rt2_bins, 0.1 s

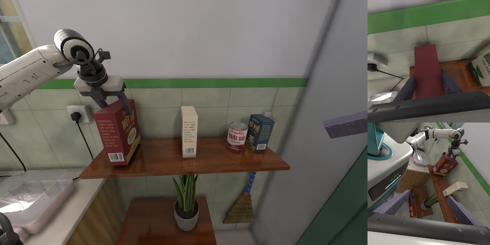R 294 -47 280, 7 79 -60, 89 22 40, 128. L 407 541 202, 46 33 -82, 59 -80 0, 69. Camera 147 52 370, 76 50 -41, 55 -84 0

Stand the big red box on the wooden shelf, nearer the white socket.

0 128 128 128 128 128 128 0 124 133 127 128 128 128 125
